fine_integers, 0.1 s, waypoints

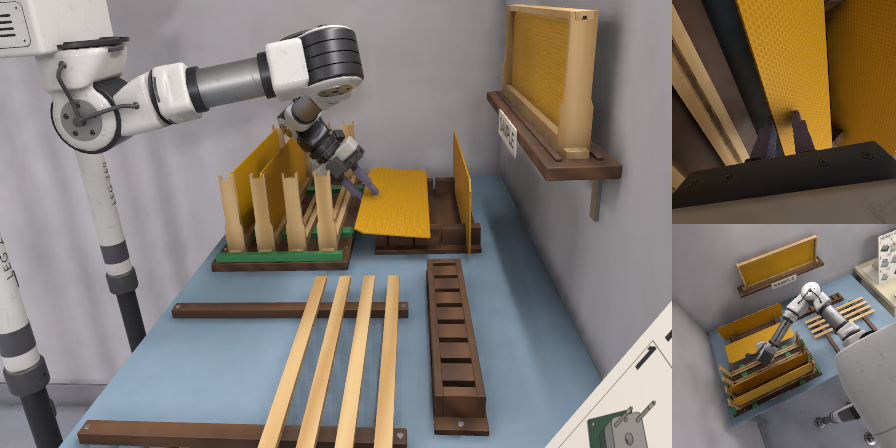R 616 354 62, 64 -1 -77, 77 -1 64, 21. Base. Camera 714 -818 458, -14 92 -36, 99 12 -7
61639,35401,6152,18231,18059,6547,2134,0,0,0

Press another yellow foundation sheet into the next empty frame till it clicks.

63127,35398,11074,18419,18310,6298,0,38,0,-1
